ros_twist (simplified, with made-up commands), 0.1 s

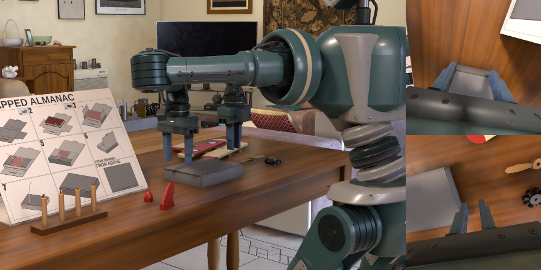R 439 110 79, 0 0 -100, 35 -94 0, 22. L 345 349 79, -1 0 -100, 94 35 -1, 63. Base. Camera -1148 1112 445, 86 -48 -18, -49 -87 0

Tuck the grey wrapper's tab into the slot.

right_twist: {linear: {x: -0.017, y: -0.029, z: 0.107}, angular: {x: 0.00, y: 0.00, z: 0.00}}
right_gripper: {position: 0.036}
left_twist: {linear: {x: -0.028, y: 0.006, z: 0.102}, angular: {x: 0.00, y: 0.00, z: 0.00}}
left_gripper: {position: 0.072}
cmd_vel: {linear: {x: 0.000, y: 0.000}, angular: {z: 0.00}}
